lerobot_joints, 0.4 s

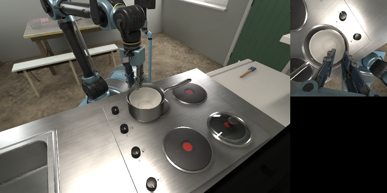R joints -67 -15 87 -2 88 -106, 432 381 152, 3 2 -100, -12 -99 -2, 26. Camera 905 582 532, -70 -23 -67, -30 95 -1
{"j1.pos": -66.6, "j2.pos": -15.4, "j3.pos": 86.8, "j4.pos": -1.8, "j5.pos": 87.9, "j6.pos": -106.4, "grip.pos": 22}

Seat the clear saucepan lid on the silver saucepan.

{"j1.pos": -68.3, "j2.pos": -15.6, "j3.pos": 83.4, "j4.pos": -3.7, "j5.pos": 85.5, "j6.pos": -108.3, "grip.pos": 25}
